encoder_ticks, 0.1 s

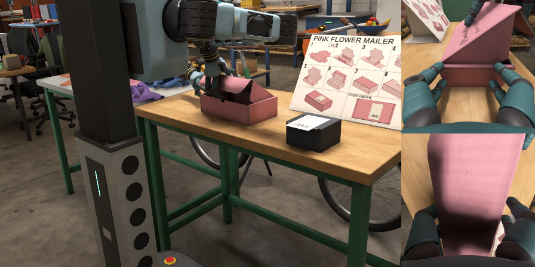R joints 78 17 -95 114 56 -89 100, 394 18 920, 35 1 -94, 94 -2 35, 83, tips 18 -28 131, 19 71 125, -19 70 125, -19 -29 130. L joints 34 46 -49 74 130 -72 -9, 468 140 886, -7 -94 -34, -100 8 0, 86, tips 18 52 130, 19 -50 131, -19 -49 132, -19 49 132. Torso joints 722. Base. Camera -613 -980 1282, 62 70 -35, 73 -68 -7
2933,2240,964,3349,2680,1031,3184,83,18,-28,131,19,71,125,-19,70,125,-19,-29,130,2429,2568,1494,2892,3525,1227,1946,86,18,52,130,19,-50,131,-19,-49,132,-19,49,132,722,0,0,2048

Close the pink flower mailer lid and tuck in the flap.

2944,2223,973,3318,2692,1005,3193,100,18,-47,130,19,72,128,-19,71,128,-19,-49,130,2428,2558,1491,2875,3516,1230,1931,83,18,48,131,19,-50,131,-19,-50,132,-19,50,132,721,0,0,2048
